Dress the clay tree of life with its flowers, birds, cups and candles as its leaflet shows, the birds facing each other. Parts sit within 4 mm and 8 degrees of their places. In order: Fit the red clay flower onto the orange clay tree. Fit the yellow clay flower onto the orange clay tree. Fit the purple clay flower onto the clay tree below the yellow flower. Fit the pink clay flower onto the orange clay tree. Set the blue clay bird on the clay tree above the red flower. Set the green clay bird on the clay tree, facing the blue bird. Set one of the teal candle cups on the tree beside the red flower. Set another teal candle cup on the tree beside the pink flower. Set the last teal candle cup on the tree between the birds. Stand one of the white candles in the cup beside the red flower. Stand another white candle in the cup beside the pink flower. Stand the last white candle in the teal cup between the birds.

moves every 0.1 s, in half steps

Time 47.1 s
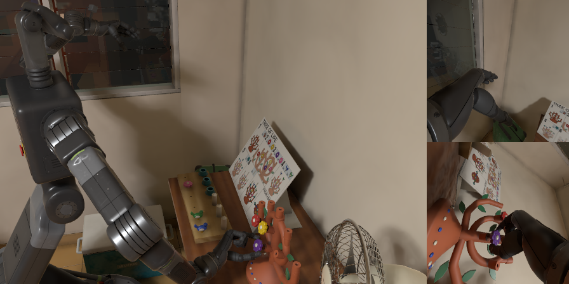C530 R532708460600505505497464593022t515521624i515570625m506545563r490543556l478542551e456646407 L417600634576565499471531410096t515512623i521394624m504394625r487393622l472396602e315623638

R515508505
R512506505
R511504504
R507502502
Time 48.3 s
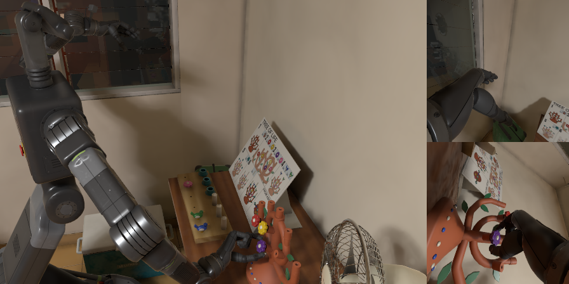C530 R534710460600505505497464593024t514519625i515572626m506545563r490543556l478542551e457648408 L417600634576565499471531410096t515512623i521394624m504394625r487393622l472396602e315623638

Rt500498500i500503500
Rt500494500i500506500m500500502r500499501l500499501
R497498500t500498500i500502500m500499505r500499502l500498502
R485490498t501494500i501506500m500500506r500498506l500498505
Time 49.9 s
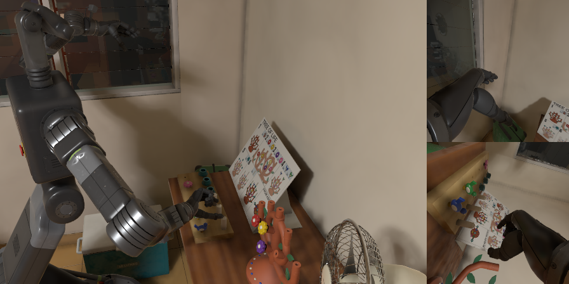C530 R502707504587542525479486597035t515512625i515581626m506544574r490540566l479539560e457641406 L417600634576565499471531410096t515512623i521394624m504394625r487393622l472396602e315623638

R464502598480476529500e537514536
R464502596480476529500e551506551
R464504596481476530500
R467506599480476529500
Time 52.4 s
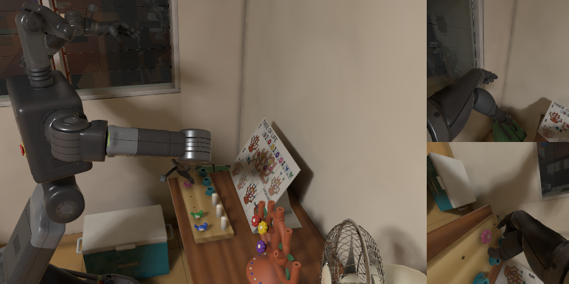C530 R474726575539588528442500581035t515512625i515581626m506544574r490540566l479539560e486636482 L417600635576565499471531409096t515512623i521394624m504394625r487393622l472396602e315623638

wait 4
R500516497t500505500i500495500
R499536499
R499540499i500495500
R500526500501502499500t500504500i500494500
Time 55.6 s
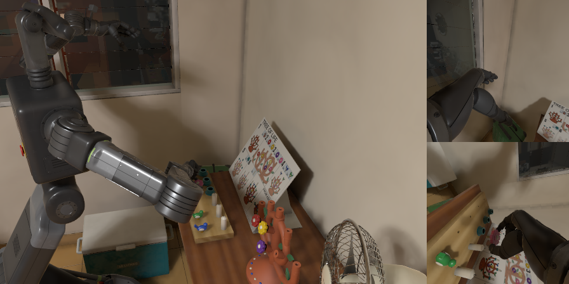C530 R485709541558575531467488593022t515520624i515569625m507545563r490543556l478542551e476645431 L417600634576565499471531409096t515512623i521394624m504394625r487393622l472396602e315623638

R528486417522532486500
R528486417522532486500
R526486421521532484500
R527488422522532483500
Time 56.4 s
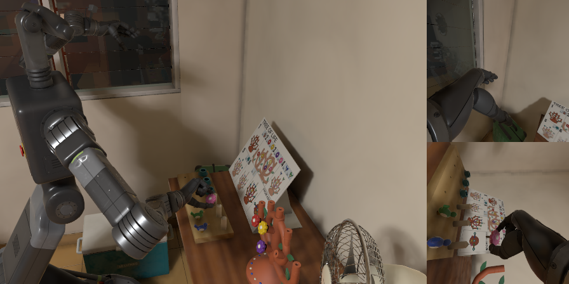C530 R497703510583553520503461592022t515520624i515569625m507545563r490543556l478542551e458646408 L417600634576565499471531409096t515512623i521394624m504394625r487393622l472396602e315623638

R527488428522532486500
R529488427522532486500
R530488423521532484500
R530488423521532484500
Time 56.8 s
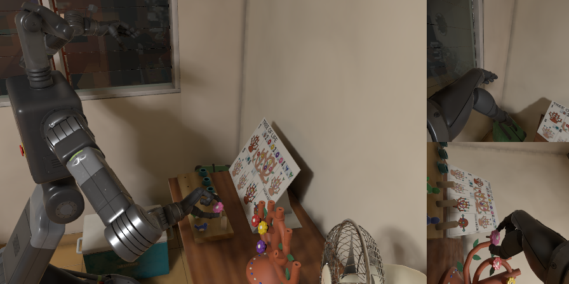C530 R504699492591541507519444581022t515520624i515569625m507545563r490543556l478542551e455645405 L417600634576565499471531410096t515512623i521394624m504394625r487393622l472396602e315623638

R533488420522532486500
R536488417522532486500
R538488413522532486500
R541488408519532486500
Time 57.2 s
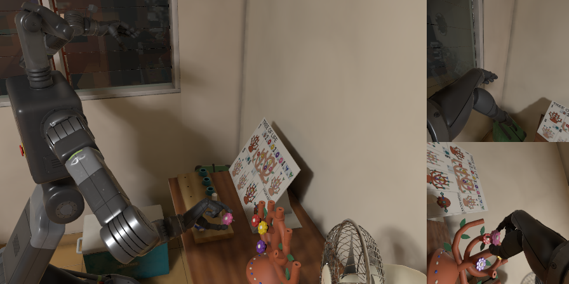C530 R510697477594533495527432568022t515520624i515569625m507545563r490543556l478542551e453645404 L417600634576565499471531410096t515512623i521394624m504394625r487393622l472396602e315623638

R546486401519532486500
R550486400518528487500
R554488399516524491500
R560494404510516494500
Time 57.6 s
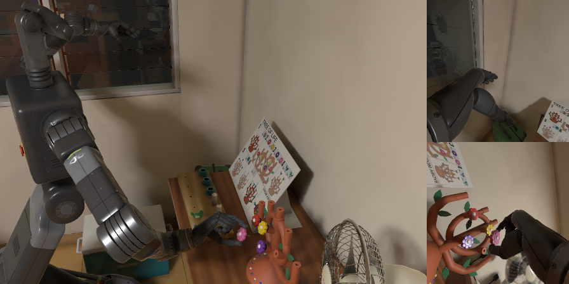C530 R520694455594525479533420550022t515520624i515569625m507545563r490543556l478542551e452642402 L417600634576565499471531410096t515512623i521394624m504394625r487393622l472396602e315623638

R563500417
R559506443501504499500
R550510472
R533512495e512508511
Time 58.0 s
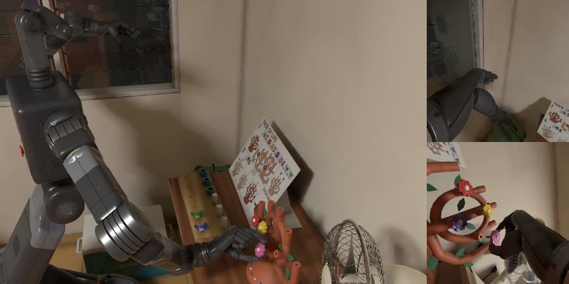C530 R532695442594524476533418547022t515520624i515569625m507545563r490543556l478542551e452641402 L417600634576565499471531410096t515512623i521394624m504394625r487393622l472396602e315623638

R517506501e509504508
hold
hold
hold
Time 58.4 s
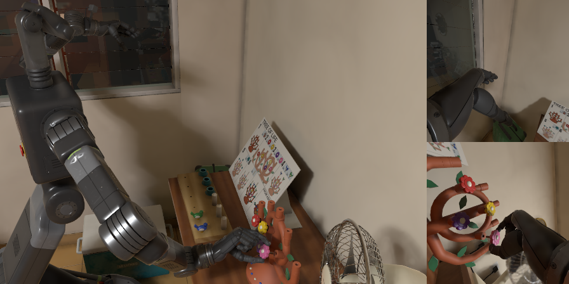C530 R534696442594525475534418547022t515520624i515569625m507545563r490543556l478542551e453641403 L417600634576565499471531410096t515512623i521394624m504394625r487393622l472396602e315623638

hold
hold
R501500504
hold
R501500504
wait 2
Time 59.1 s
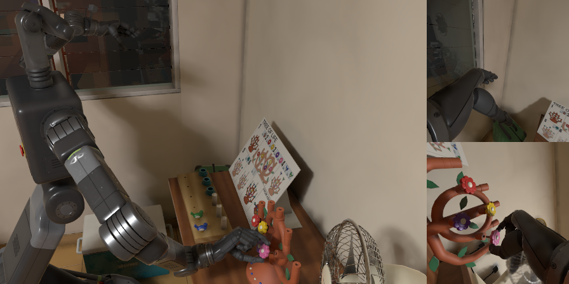C530 R534696442594525475534418547022t515520624i515569625m507545563r490543556l478542551e453642403 L417600634576565499471531410096t515512623i521394624m504394625r487393622l472396602e315623638

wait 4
R507500502500498500500
R513502502500496500500
R517504504
R515506505
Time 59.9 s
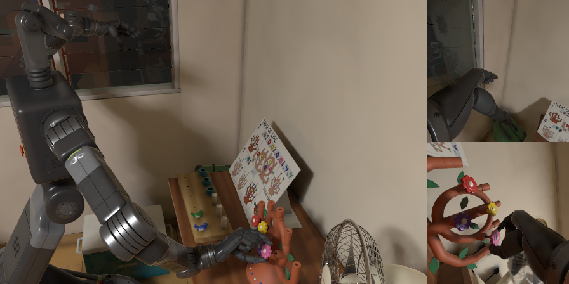C530 R536696443594524477533418548022t515520624i515569625m507545563r490543556l478542551e454642404 L417600634576565499471531410096t515512623i521394624m504394625r487393622l472396602e315623638

hold
R504502502
hold
hold
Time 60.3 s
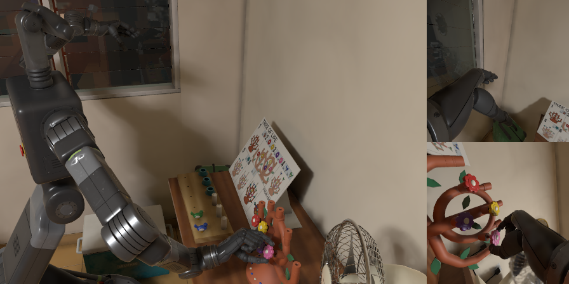C530 R537697443594525477533418547022t515520625i515569625m507545563r490543556l478542551e454643404 L417600634576565499471531410096t515512623i521394624m504394625r487393622l472396602e315623638

hold
R505502503
R511506504
R515508505
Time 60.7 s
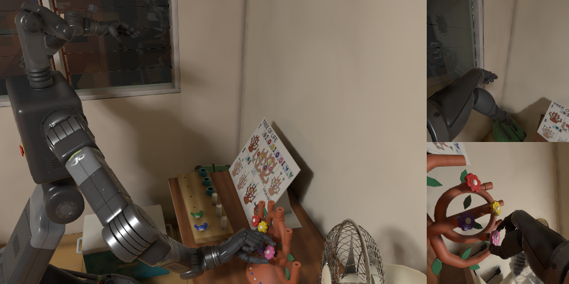C530 R538698443594524477533418547022t515520625i515569625m507545563r490543556l478542551e454644405 L417600634576565499471531410096t515512623i521394624m504394625r487393622l472396602e315623638

R515508505
R512506505
R508504503
hold
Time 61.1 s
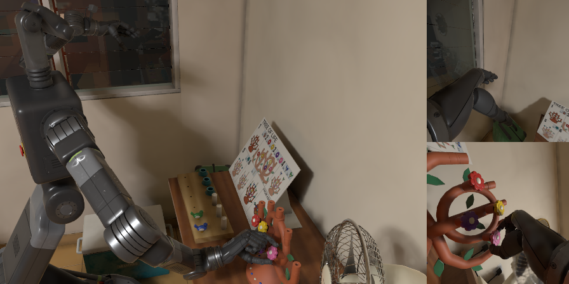C530 R540699444594524477533418547022t514521624i515570625m507545563r490543556l478542551e455646406 L417600634576565499471531410096t515512623i521394624m504394625r487393622l472396602e315623638

hold
hold
R503500500t501507499i501493499
R500500500t500502500i500498500
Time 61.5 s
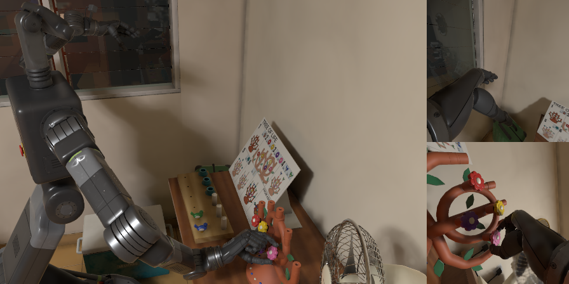C530 R540699444594525477533418547022t514521624i514570626m507545563r490543556l478542551e455646406 L417600634576565499471531410096t515512623i521394624m504394625r487393622l472396602e315623638

Rt500499500i500501500
Rt500498500i500501500
Rt500498500i500501500
R501498501t500497500i500502500
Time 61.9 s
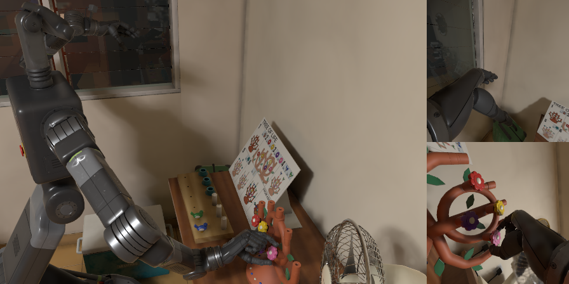C530 R540699444594525477533418547024t514519624i514572626m507545563r490543556l478542551e455646406 L417600634576565499471531409096t515512623i521394624m504394625r487393622l472396602e315623638

Rt500495500i500507500m500500502r500499501l500499501
R500496500t501496500m500499506r500499502
R487490498t501498500i501505500r500498506l501498505
R469482495m500500506r500499504l501499504
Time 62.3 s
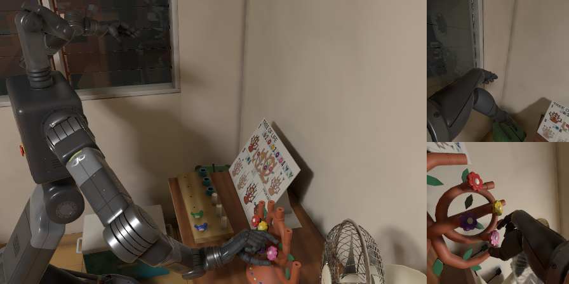C530 R538698443594525477533418547032t514515624i515579626m507544568r490541560l479540554e455645405 L417600634576565499471531410096t515512623i521394624m504394625r487393622l472396602e315623638

R446478505498496504500m500500506r500499503
R429480520494490508500r500498503l500500502
R428488539487482512500r500498503
R437498553481476517500m500500501r500499503l500500502
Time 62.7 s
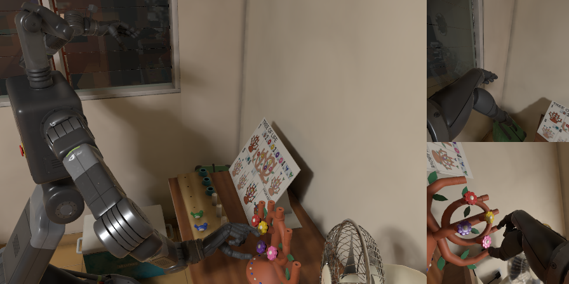C530 R525695448594529483534423555032t515515624i515579626m507544573r490539563l478539557e452637401 L417600634576565499471531410096t515512623i521394624m504394625r487393622l472396602e315623638

R448506559478472520500l500500502
R458510558476472521500
R464512556476470521500r500501501l500500502
R468510552478470520500
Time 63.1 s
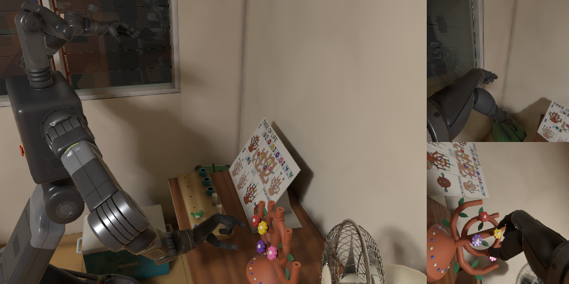C530 R516697460591540495531439573032t515515624i515579626m507544574r490540565l478539559e450631399 L417600634576565499471531410096t515512623i521394624m504394625r487393622l472396602e315623638

R470512551479470521500r500501501
R473512548479472521500
R474510549477472523500
R476510548479472521500
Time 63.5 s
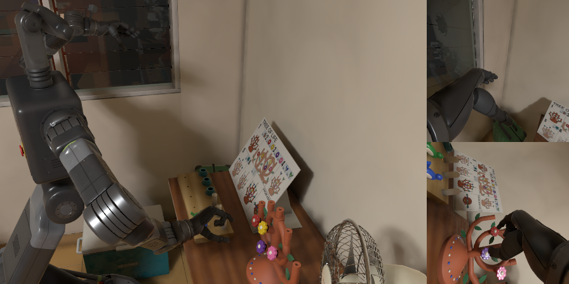C530 R510700468586552504525453585032t515515624i515579626m507544574r490540566l478540560e449625398 L417600634576565499471531410096t515512623i521394624m504394625r487393622l472396602e315623638

R476512548479472521500
R476512548478470520500
R476512551476470521500
R477514550477472523500
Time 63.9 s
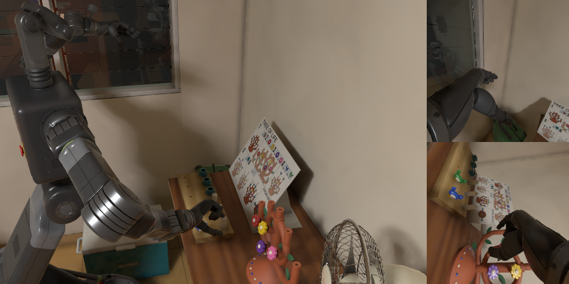C530 R504704479575565511511472595032t515515624i515579626m507544574r490540566l478540560e449623397 L417600634576565499471531410096t515512623i521394624m504394625r487393622l472396602e315623638

R478516551477472523500
R478518551479474521500
R480514547483476517500
R482512540486480515500
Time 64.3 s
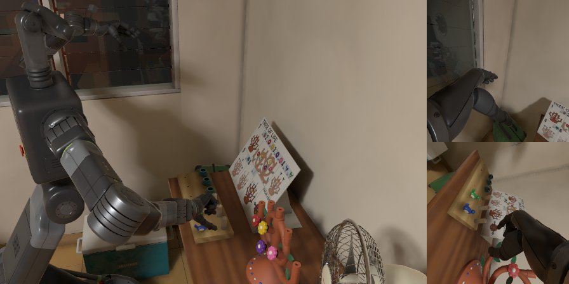C530 R499707489563576513497486599032t515515624i515579626m507544574r490540566l478540560e451627399 L417600634576565499471531410096t515512623i521394624m504394625r487393622l472396602e315623638

R485512535487484512500
R485514535487486512500
R482520540487484512500
R479524545485482513500
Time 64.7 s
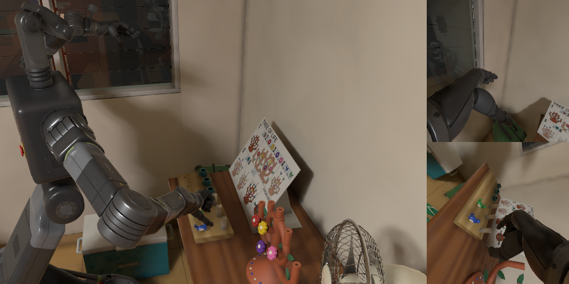C530 R496711496556582512487494599032t515515624i515579626m507544574r490540566l478540560e454632401 L417600634576565499471531410096t515512623i521394624m504394625r487393622l472396602e315623638

R474532549486480515500
R474544552489484512500e541538544
R474558549491490508500e537546545
R482556534
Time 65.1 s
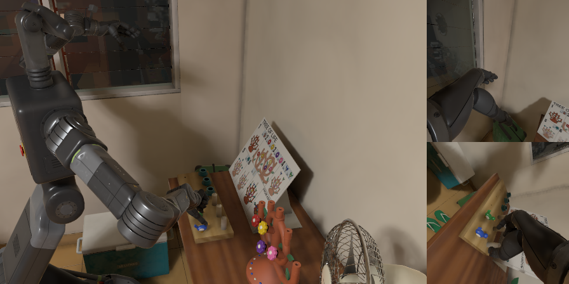C530 R490720506549586511478500598032t515515624i515579626m507544574r490540566l478540560e462639409 L417600634576565499471531409096t515512623i521394624m504394625r487393622l472396602e315623638

R492544515499498501500
R500522503
R500508500
hold
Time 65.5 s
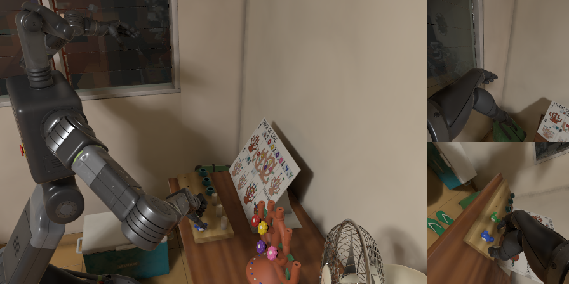C530 R490725507549587511477500597032t515515624i515579626m507544574r490540566l478540560e463643412 L417600634576565499471531410096t515512623i521394624m504394625r487393622l472396602e315623638

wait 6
R501500499
hold
hold
hold
R500520497499500501500t501505500i500495500
R500538497
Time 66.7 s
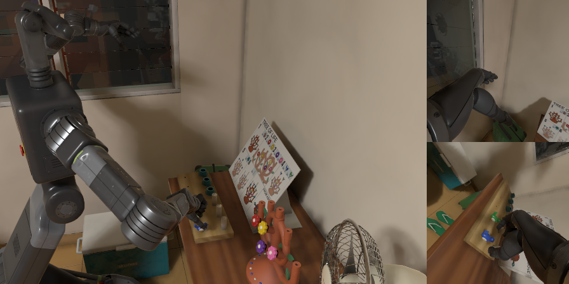C530 R490726507549587511477500597031t515515625i515578626m507544574r490540566l478540560e463644412 L417600634576565499471531409096t515512623i521394624m504394625r487393622l472396602e315623638

R500542497t500505500i500494500
R501528499t500504500i500494500
Rt500504500i500494500
R501504499t500504500i500494500
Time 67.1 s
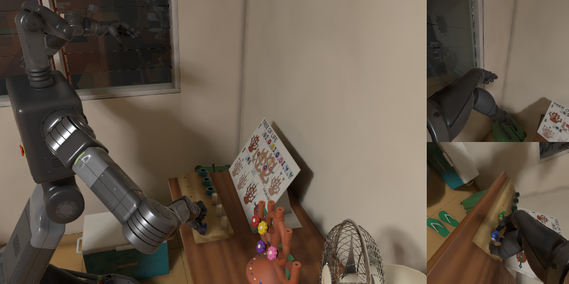C530 R489732506548587511477500597021t515521625i515570626m507544574r490540566l478540560e462648413 L417600634576565499471531409096t515512623i521394624m504394625r487393622l472396602e315623638

R503500500t500504500i500493500
Rt500505500i500493500
Rt500505500i500493500
Rt500505500i501493500
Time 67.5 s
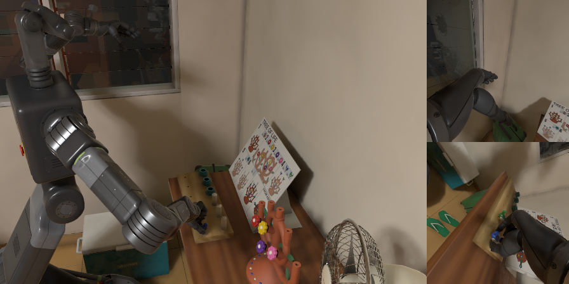C530 R490732506548587511477500597011t515527625i515562626m507544574r490540566l478540560e462648414 L417600634576565499471531409096t515512623i521394624m504394625r487393622l472396602e315623638

Rt500505500i501493500
Rt500501500i501496499
Rt500505498i501493497r500500499l501500499
Rt500510497i501489496m500500497r500500497l501500497
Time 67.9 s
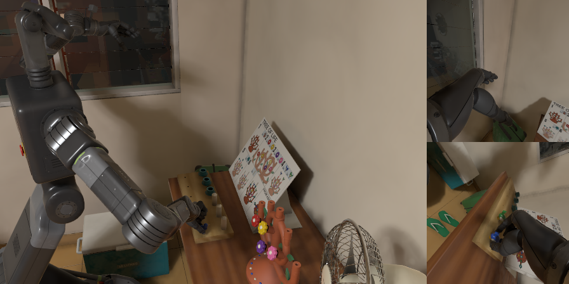C530 R489732506548587511477500597009t515528625i516560626m507544574r490540566l478540560e463648414 L417600634576565499471531409096t515512623i521394624m504394625r487393622l472396602e315623638

hold
Ri502490497m500500497r500500497
Rm500500497r500500497l500500498
Rm500500497l500500498
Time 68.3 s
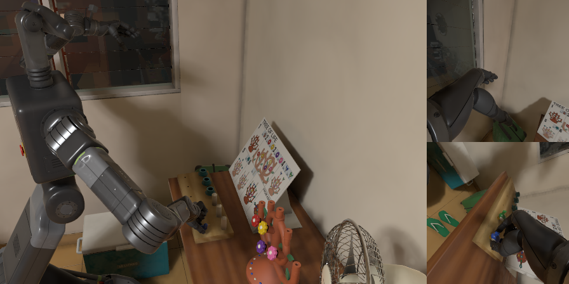C530 R490733506548587511477500597008t515529624i516559626m507544570r490540562l479540556e463648414 L417600634576565499471531409096t515512623i521394624m504394625r487393622l472396602e315623638

Rt501509498m500500497r500500497l501501498
R500488500m500500497r500500497l501501498
R500472500
R501454499t501508498i501491497m500500497r499501498l500500498
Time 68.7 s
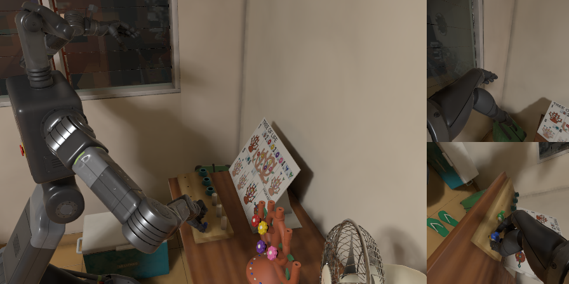C530 R490730506549587511478501597008t515529624i516559626m507544566r491540559l479541553e463646413 L417600634576565499471531409096t515512623i521394624m504394625r487393622l472396602e315623638

R503444497
R513432494500508500500
R526422490500522500500t501509498m500501498r500501499l500501499
R538420485500534500500
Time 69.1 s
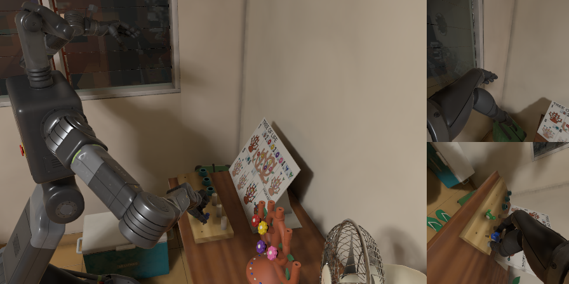C530 R492717505549587508484500599008t516528624i516559626m507544564r490541557l479541552e462639410 L417600634576565499471531409096t515512623i521394624m504394625r487393622l472396602e315623638

R541428483500538500500
R541438483500540500500r500501499l500500499
R541446483500540500500
R539452484500540500500
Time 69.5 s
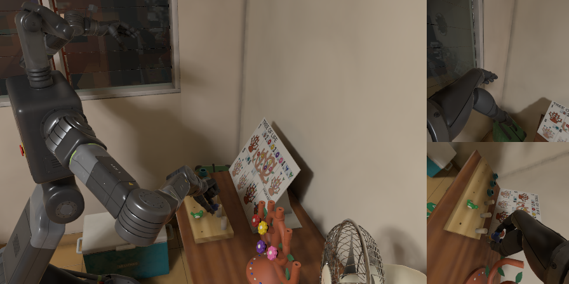C530 R500704501549587494511500599009t516528624i516559626m507545563r490542556l478541551e461636407 L417600634576565499471531409096t515512623i521394624m504394625r487393622l472396602e315623638

R539454484500540500500
R539454487499542499500
R538458485499542499500
R538460485500540500500
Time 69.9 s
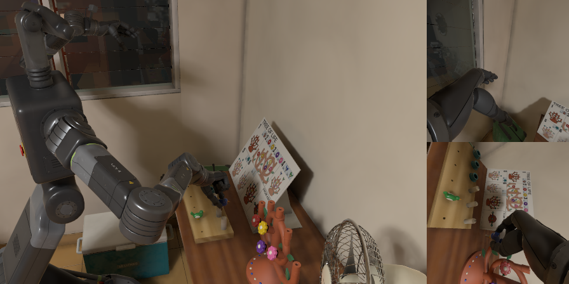C530 R507696498546587481538500592009t516528624i516559626m507545563r490542556l478541551e462636409 L417600634576565499471531409096t515512623i521394624m504394625r487393622l472396602e315623638

R539460484500540500500
R539460484500540500500e521502524
R538460485499540499500e524500524
R538462485497540500500
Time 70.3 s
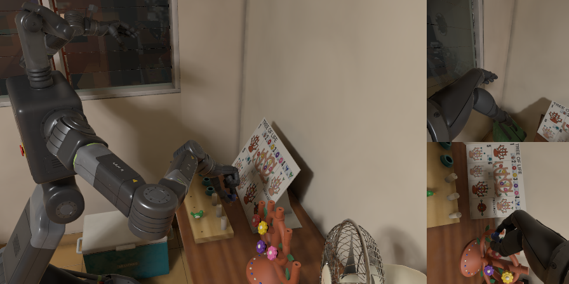C530 R515688494539587469562500579009t516528624i516559626m507545563r490542556l478541551e466636413 L417600634576565499471531409096t515512623i521394624m504394625r487393622l472396602e315623638

R541460485500542500500
R544460483500540500500
R544458480499540499500
R544458480499540499500
